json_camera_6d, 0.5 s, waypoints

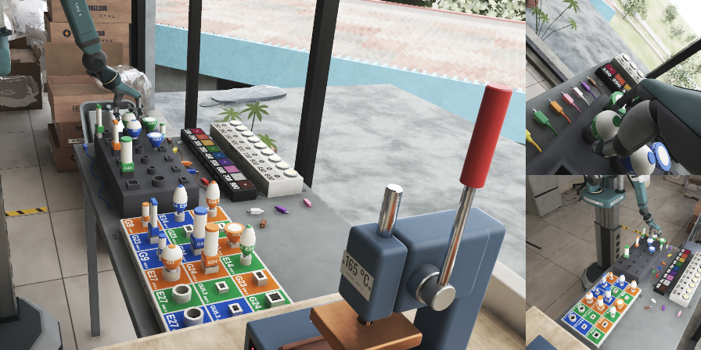R -463 -200 1834, -10 90 42, 84 -16 52, 39, tips 15 10 125, 16 84 125, 6 44 74. Base. Camera 787, 10 -90 -42
{"arm": {"position": [-0.463, -0.200, 1.834], "rotation": [-0.535, -0.406, 0.741, 0.840, -0.157, 0.520], "gripper": 0.039, "thumb": [0.015, 0.010, 0.125], "index": [0.016, 0.084, 0.125], "middle": [0.006, 0.044, 0.074]}, "base": [0.000, 0.000, 0.000]}

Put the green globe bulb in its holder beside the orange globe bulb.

{"arm": {"position": [-0.462, -0.198, 1.834], "rotation": [-0.535, -0.405, 0.742, 0.840, -0.157, 0.520], "gripper": 0.039, "thumb": [0.015, 0.009, 0.124], "index": [0.016, 0.084, 0.125], "middle": [0.006, 0.044, 0.074]}, "base": [0.000, 0.000, 0.000]}
